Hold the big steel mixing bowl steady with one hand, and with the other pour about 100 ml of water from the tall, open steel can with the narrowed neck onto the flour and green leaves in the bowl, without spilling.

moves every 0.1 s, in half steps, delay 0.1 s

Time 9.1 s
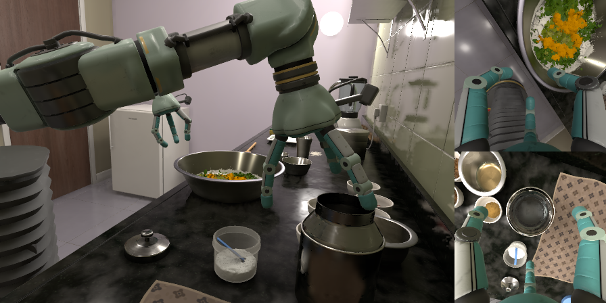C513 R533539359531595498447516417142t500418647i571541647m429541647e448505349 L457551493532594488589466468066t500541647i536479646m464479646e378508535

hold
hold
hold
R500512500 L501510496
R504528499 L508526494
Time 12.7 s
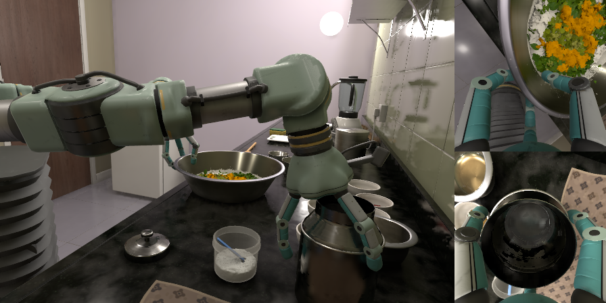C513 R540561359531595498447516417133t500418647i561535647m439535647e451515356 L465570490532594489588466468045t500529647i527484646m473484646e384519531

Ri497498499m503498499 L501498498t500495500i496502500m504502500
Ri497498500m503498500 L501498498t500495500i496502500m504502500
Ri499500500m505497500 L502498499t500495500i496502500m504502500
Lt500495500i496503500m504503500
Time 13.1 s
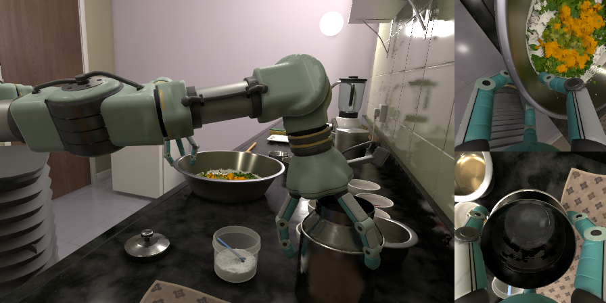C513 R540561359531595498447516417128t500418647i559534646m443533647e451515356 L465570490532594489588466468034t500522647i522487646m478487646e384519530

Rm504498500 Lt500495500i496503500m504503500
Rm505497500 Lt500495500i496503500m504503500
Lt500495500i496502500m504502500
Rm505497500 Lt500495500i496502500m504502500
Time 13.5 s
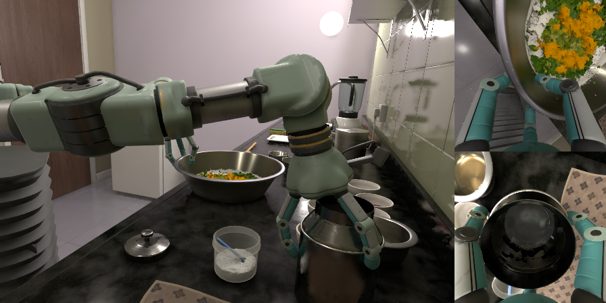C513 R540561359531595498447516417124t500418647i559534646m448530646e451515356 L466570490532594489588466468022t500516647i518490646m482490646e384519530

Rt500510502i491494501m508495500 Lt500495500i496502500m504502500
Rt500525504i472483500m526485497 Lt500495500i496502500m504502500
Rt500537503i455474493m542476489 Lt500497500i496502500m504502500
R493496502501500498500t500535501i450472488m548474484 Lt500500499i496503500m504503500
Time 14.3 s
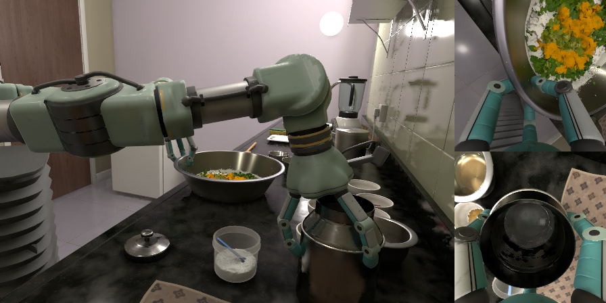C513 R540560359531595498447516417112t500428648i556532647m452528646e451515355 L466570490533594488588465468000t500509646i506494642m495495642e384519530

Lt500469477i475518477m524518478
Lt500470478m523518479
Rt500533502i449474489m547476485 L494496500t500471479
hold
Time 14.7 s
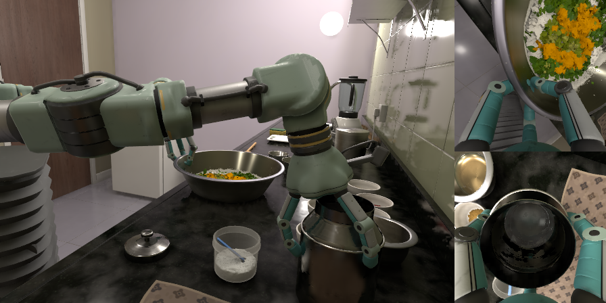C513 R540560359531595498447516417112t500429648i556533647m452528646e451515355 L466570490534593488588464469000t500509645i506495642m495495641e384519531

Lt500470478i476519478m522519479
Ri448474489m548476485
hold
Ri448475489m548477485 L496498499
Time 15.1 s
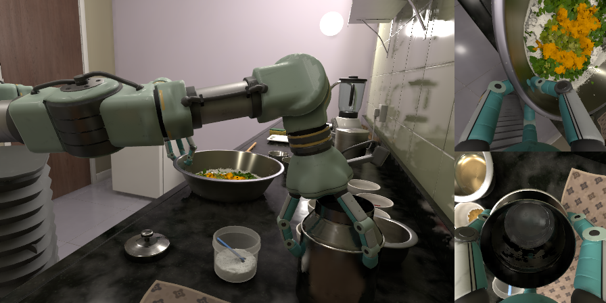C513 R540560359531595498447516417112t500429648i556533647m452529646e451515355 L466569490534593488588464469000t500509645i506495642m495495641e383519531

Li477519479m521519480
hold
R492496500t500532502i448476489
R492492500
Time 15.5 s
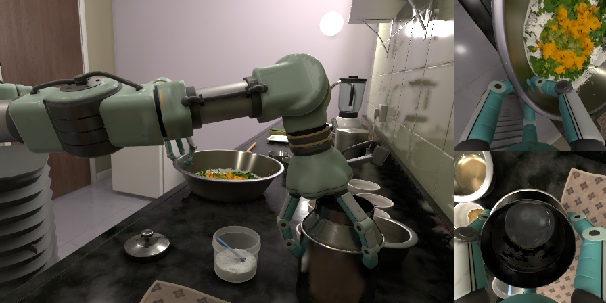C513 R540560359531595498447516417112t500429648i556533647m452529646e451515355 L465569490534593488588464469000t500509645i506495642m495495641e383519531

R492490500 Lt500469477i478520479m520520481
R491486502t500531502i447476488m549477484
R489482501
R489476501
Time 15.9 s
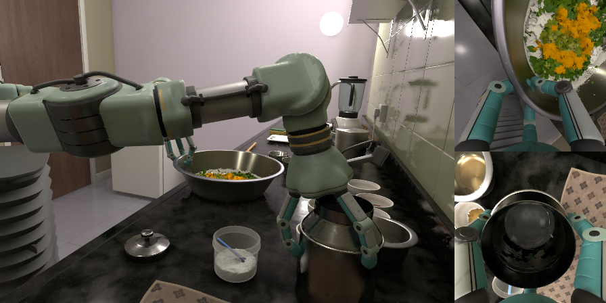C513 R539560359531595498446516417112t500430648i555535647m451529647e451515354 L466570490534593488588464469000t500509645i506496642m495496642e383519531

R487470501
R485464502t500529502i447474488m550478484 Lt500469476i479520480m519520481
R482460504
R479448503
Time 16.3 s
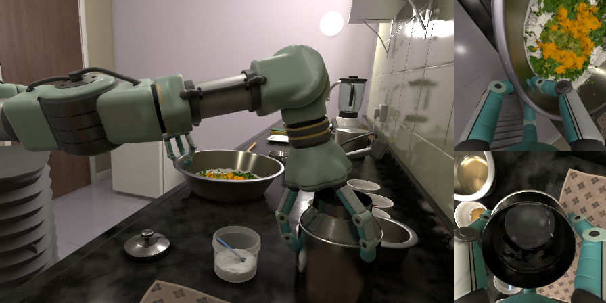C513 R539557359531595498447516417112t500430649i555535647m451529647e450513352 L466570490534593488588464469000t500509645i506496642m495496642e383519531

R476440504t500528502i448475489m551478484 Lt500468475i479520481m518521482
R470434503
R465428505
R460426504i447475488m552478483
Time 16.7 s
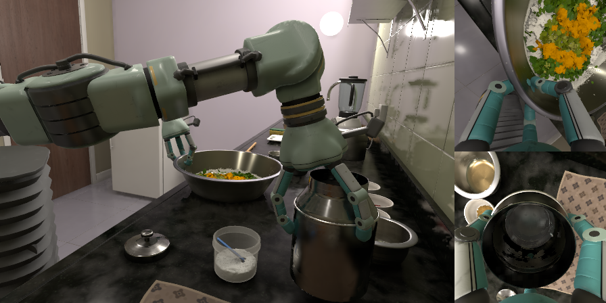C513 R535548359531595498447516417112t500430649i555535647m451530647e449510348 L466569490534593488588464469000t500509645i506496642m495496642e383519531

R456422503 Li481520481m517521482
R453428504
R456434503t500526502i448475489m551479484
R462446504
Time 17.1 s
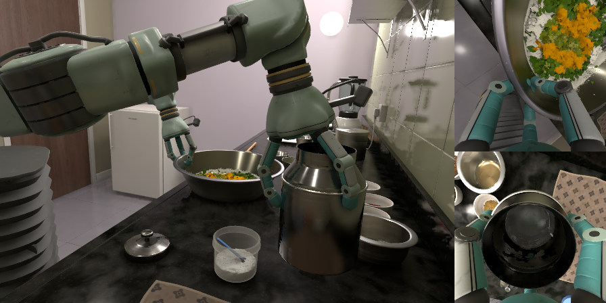C513 R529538359531595498447516417112t500430649i555535647m451530647e446505342 L465569490534593488588464469000t500509645i506496642m495496642e383519531

R468458502 Lt500468474i481521482m516521483
R476470504i447475488m553479483
hold
Lt500467474i482521482m515522484
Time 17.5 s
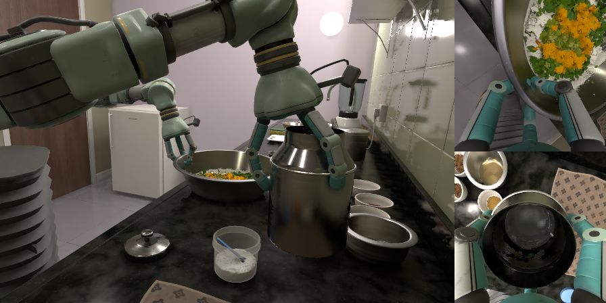C513 R526533360531595498447516417112t500430649i555535647m451530647e445503339 L465569490534593488588464469000t500509645i506496642m495496642e383520531

hold
Rt500524502i448476489m552480483
hold
Ri447476489m553480483 Lt500467473i483521483m514522484
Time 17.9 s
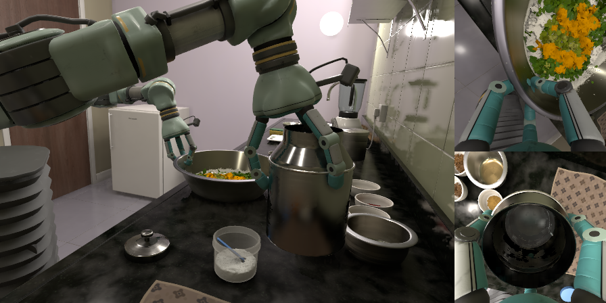C513 R526533360531595498446516417112t500430649i555535647m452530647e444503339 L466569490534593488588464469000t500509645i506496642m495496642e383520531

hold
R498490501i446475488m553479482
hold
R498488501 Li484521483m513522485
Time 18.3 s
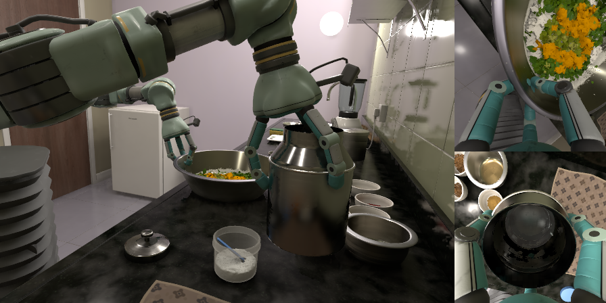C513 R526533360531595498447516417112t500430649i555535647m452530647e445503340 L466569490534593488588464469000t500509645i506496642m495496642e383520531

Rt500523502i446476488m553480482
R496490501 Lt500467472i485521484
hold
Lm512523486
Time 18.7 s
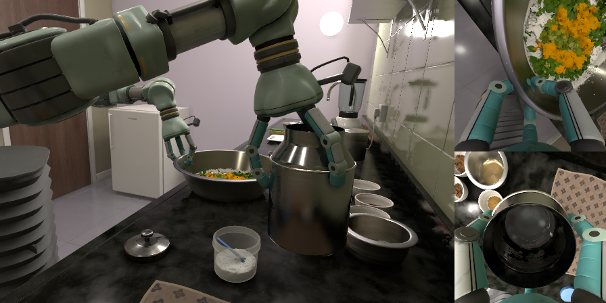C513 R526533360531595498447516417112t500430649i555535647m452531647e445502340 L466570490534593488588464469000t500509645i506496642m495496642e383520531

Rt500522502m554480482
R494490507
R492490516 Lt500466472i486522485
R488490530
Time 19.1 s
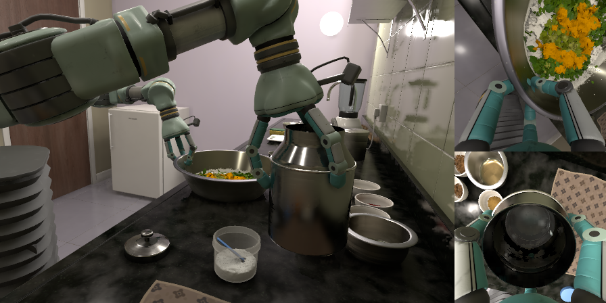C513 R526533361531595498446516417112t500430649i555535647m452531647e445502340 L466570490534593488588464469000t500509645i506496642m495496642e383520531

R484488543501502498500t500521502i445477488
R478488560500504500500
R474486576500508500500 Lm511522487
R465486592500512500500
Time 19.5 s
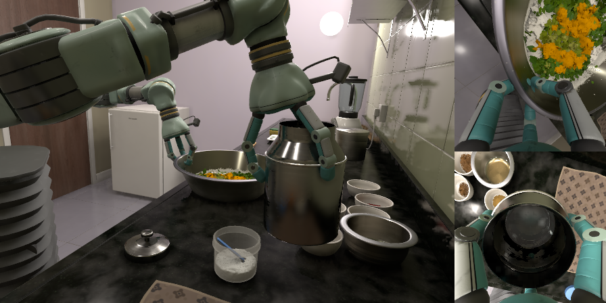C513 R524532368531595497445516418112t500430649i555536647m452531647e445502342 L466569490534593488588464469000t500509645i506496642m495496642e383520531

R460484603502518501500t500520502i445476487m553481483
R454484612501524502500e510482556
R449484615501530502500e510474565
R448484612501536504500t500519502i445477487m554480482e506468572
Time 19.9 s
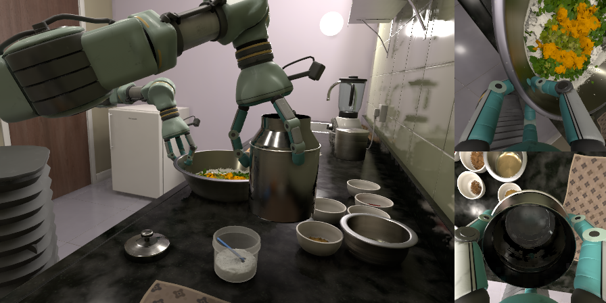C513 R518531385529595494436515425112t500430649i555536647m452531647e447500349 L466570490534593488588464469000t500509645i506496642m495496642e383520531

R447482608503540505500e506466578
R447482600504542507500e507468584 Lt500465471
R451480593504542509500i444476487m553481483e502472587
R453482585506542510500e502476587
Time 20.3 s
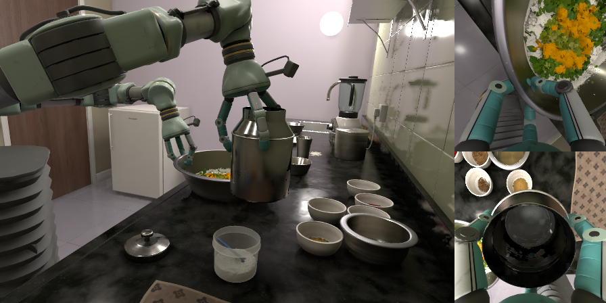C513 R510530401524597490420514441112t500430649i555536647m453531647e448495360 L466570490534593488588464469000t500509645i506496642m495496642e383520531

R456482580505542512500e496474588
R460482574508542510500e495478583
R463480571508540510500t500518502i445477487e495482583
R466482568510540511500e493490581
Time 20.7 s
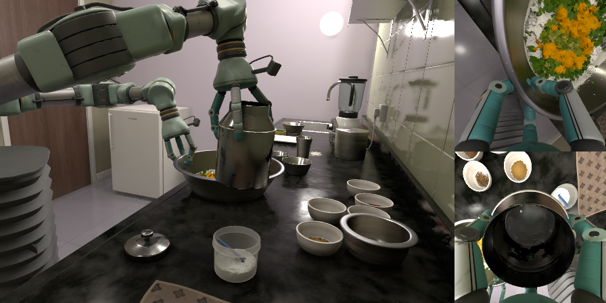C513 R504528413515598489408510462112t500430648i554536647m453531647e447491372 L466570490534593488588464469000t500509645i506496642m495496642e383520531

R468482566512540511500e493494581
R469484562513540512500i443476486m553480482e494498579
R472484561513540512500e490500578
R474486559513540512500i444477487e486500577
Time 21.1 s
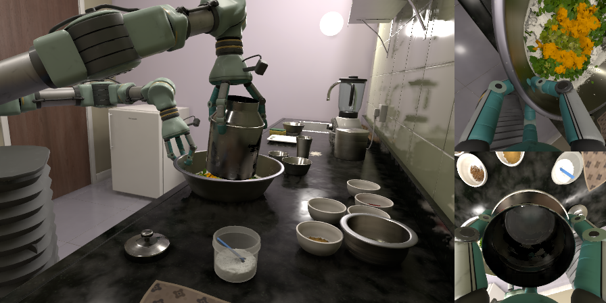C513 R500526424507600493401506484112t500429648i554536647m453531647e446490382 L465570490534593488588464469000t500509645i506496642m495496642e383520531

R477486558516540510500
R477486558516540510500
R479486557518540509500i445475486m553479480
R481488555518538509500m551480481
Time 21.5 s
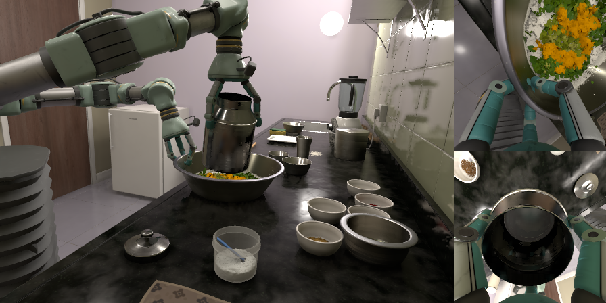C513 R497525434500600501400500506111t500428648i552537647m455531647e444490391 L465570490534593488588464469000t500509645i506496642m495496642e383519531

R484490554521538508500i446475486m550480482
R484490554521538508500
R483492556523538506500i446474486m551479481
R485492556524538504500
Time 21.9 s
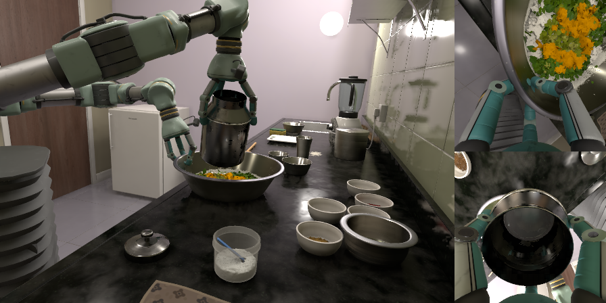C513 R495524443497599512404494527111t500428648i552536647m455531647e444491397 L465570490534593488588464469000t500509645i506496642m495496642e383519531

R489492557524536502500
R492494556524536502500t500521503i447475487
R493496558526536503500
R495498559527536501500
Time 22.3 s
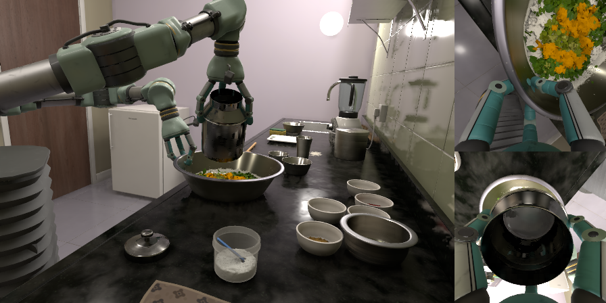C513 R495525455500596526412487546111t500427648i553535647m456530647e445495396 L465570490534593488588464469000t500509645i506496642m495496642e383519531

R498500562529536499500i446475487m549480482
R502502563530534497500
R503508567532534496500
R508516570535532495500
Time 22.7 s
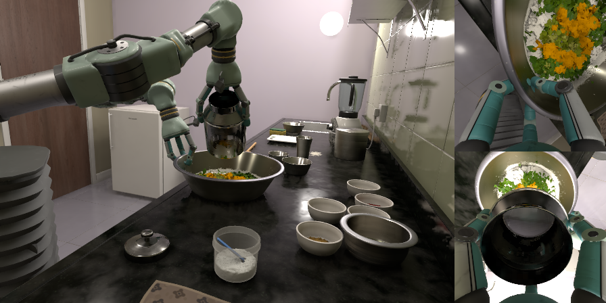C513 R496526466507591540422480559107t500423647i546535648m464534647e447502395 L465570490534593488588464469000t500509645i506496642m495496642e383519531

R512522573535530493500t501525503i449472484m542476484
R516522574536524491500t501530504i454473486m533474487
R518524573536518491500
R520524565534510490500t501533504i457474487m533475487
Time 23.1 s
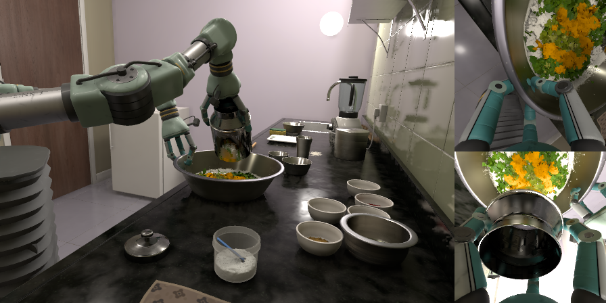C513 R499531477516583553429473564107t500420645i545534648m464532647e449513396 L465570490534593488588464469000t500509645i506496642m495496642e383519531

R520524557529506491500t501534505i458474488m532475488
R519520544525502492500t501535505i459474488
R519516532523500492500t501536505i460474488m531474488
R513512520519500492500t501537505i461474489
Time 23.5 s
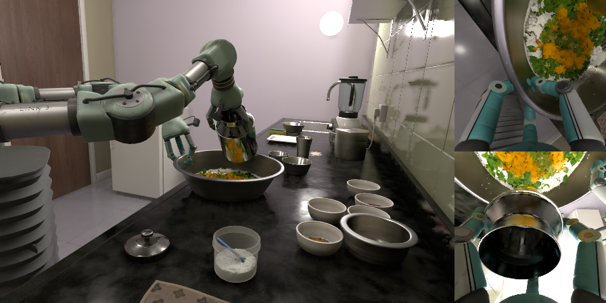C513 R503535486520575564429466562107t500420645i545534648m464531647e449521399 L465570490534593487588464469000t500509645i506496642m495496642e383519531

R512508509516500494500t501538505m530473488
R507504504t501538505i462474490
R504498499509500496500t501538505i463474490m529472489
R501496498t501538504i464474490m528472488
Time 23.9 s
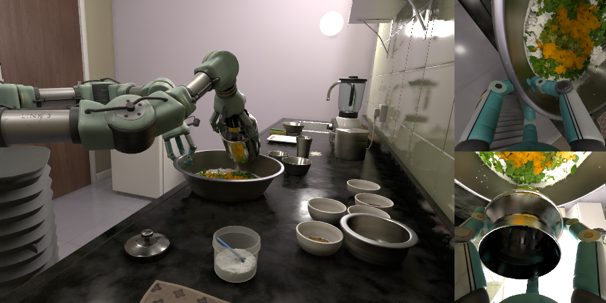C513 R505537488521570568428464560107t500420645i545533648m464531647e449525399 L465570490534593488588464469000t500509645i506496642m495496642e383519531

Rt501538504i465473490m528471488
Rt501538504i465472490m527470488
Rt501538505i466472491m527469488
Rt501539505i467471491m526469488
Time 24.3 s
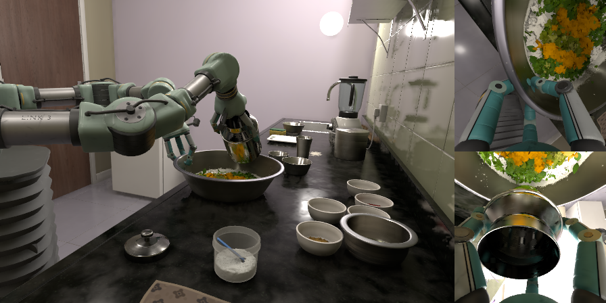C513 R505537488522569569428464559107t500419645i545532648m463529648e449526399 L465570490534593488588464469000t500509645i506496642m495496642e383519531

Rt501539505i468471491m526468488
Rt501540506i469470491m525467488
Rt501540506m524467488
R498492493t501541506m523467488
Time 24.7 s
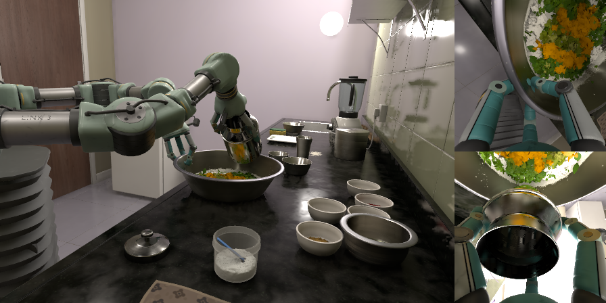C513 R505537488522569569428464559107t500417644i545530648m462527648e449526399 L465570490534593488588464469000t500509645i506496642m495496642e383519531

Rt501542506i470471491
Rt501542506i471471491m522468489
Rt501542506i472470491
Rt501543506m521468489
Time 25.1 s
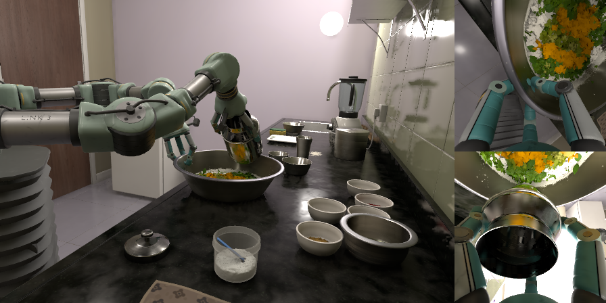C513 R505537488522569569428464559107t500416644i545530648m461526648e449526398 L465570490534593488588464469000t500509645i506496642m495496642e383519531

Rt501543506i473470491m520468489
hold
R495492495t501543506i474470492
R495490495t501544506i475469492m519469490
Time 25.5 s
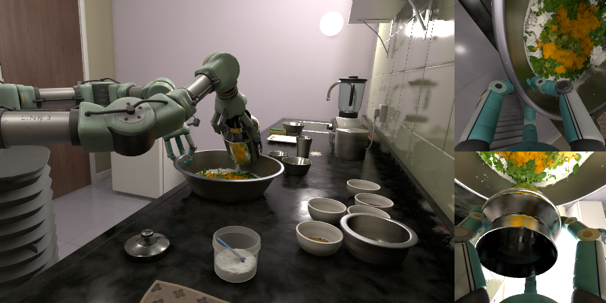C513 R505537488522569569428464559107t500416644i545530648m460524648e449526398 L465570490534593488588464469000t500509645i506496642m495496642e383519531

R496484493
R494478492
R492468490501500498500t501545506i476469492m519470490
R488460482499498498500
